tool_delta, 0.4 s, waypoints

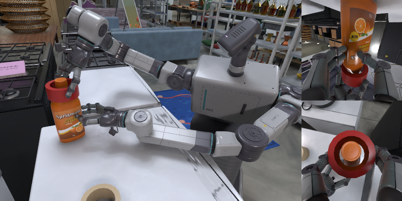R -293 300 605, -46 82 -34, -60 -1 80, 95, tips 0 -58 146, 12 55 147, -12 55 147. L -246 409 606, -97 3 23, -23 0 -97, 26, tips 0 21 145, 12 -21 146, -12 -22 146. Camera 522, 2 49 87, 100 -3 0

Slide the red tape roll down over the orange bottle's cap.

R498499501493500511485t500524500i500482500m500482500 L500500501500500500484t500497499i500502500m500504499
